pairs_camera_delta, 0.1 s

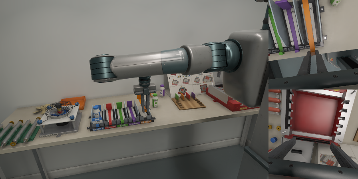R 761 -122 1326, 6 92 38, -98 12 -14, 128. L 70 127 1003, 5 92 38, 98 -12 14, 17. Base. Camera 601, -6 -92 -38

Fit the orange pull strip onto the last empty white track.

R: position x=+0 y=+0 z=+1 rotation rx=-0.1 ry=+0.0 rz=+0.0 | L: position x=+5 y=+34 z=+0 rotation rx=-0.2 ry=+0.1 rz=-0.2 grip=-17 | base forward=+0 left=+0 turn_left=+0.0
